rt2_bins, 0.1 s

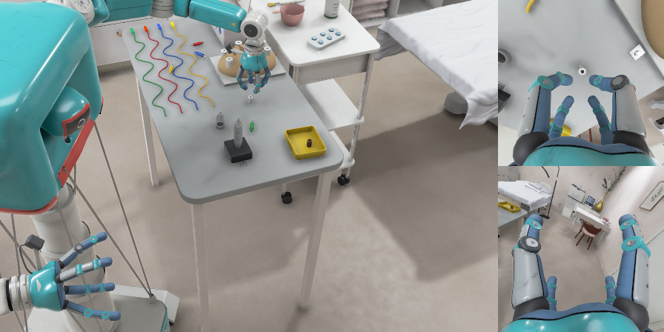R 319 -382 1143, 90 42 -7, 38 -87 -32, 126, tips 0 -73 123, 72 0 123, 0 72 123, -72 0 123. L 479 506 924, 1 0 -100, -41 91 0, 37, tips 0 25 123, 25 0 123, 0 -25 123, -25 0 123. Base. Camera 615 -897 1961, -7 71 -70, 99 12 2

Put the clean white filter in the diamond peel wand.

0 128 128 128 128 128 128 0 128 128 128 128 128 128 128 128 128 128 128 128 126 129 120 128 128 128 200 128 124 127 123 128 126 128 133 126 134 128 126 128 128 128
